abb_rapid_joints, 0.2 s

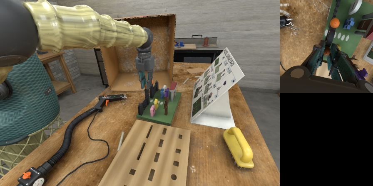R joints 119 28 64 98 -66 -77 -1, 748 -43 154, 0 1 -100, 88 -47 0, 18. Torso joints 588. Base. Camera 706 -678 479, 0 86 -51, 100 -5 -8
MoveAbsJ [118.9,28.5,64.5,98.2,-65.9,-76.5,-0.8], vmax, fine, tool0;
g_MoveTo 17.7;
Set_torso [588.0];
Set_base [0.0,0.0,0.0];

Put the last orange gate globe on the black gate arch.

MoveAbsJ [118.6,28.5,64.2,98.4,-66.2,-76.0,-0.7], vmax, fine, tool0;
g_MoveTo 9.2;
